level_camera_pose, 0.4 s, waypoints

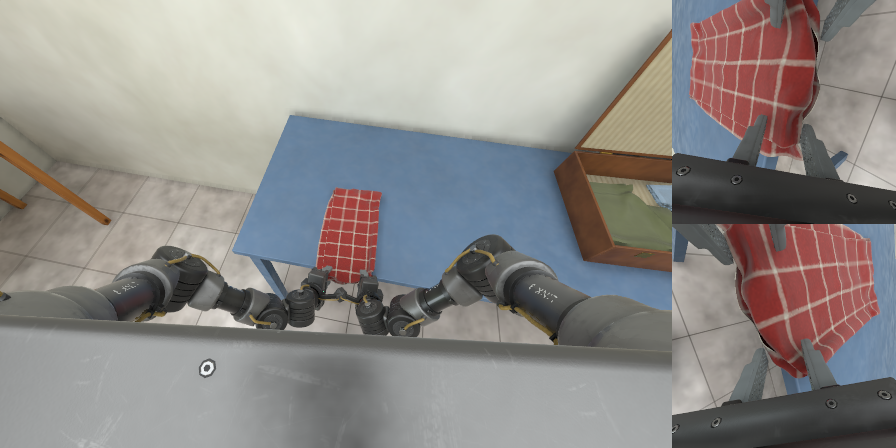R 84 847 280, -4 70 72, 13 -71 69, 40. L -28 847 293, 30 70 65, -13 70 -70, 40. Base. Head 3 60. Camera 856, 0 87 50, 100 0 0
R521712320496570572513429569040 L493712323530570565487570430040 B500500500 E500500

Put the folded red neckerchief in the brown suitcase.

R521712320495570572513429570049 L493711323530570565487570430040
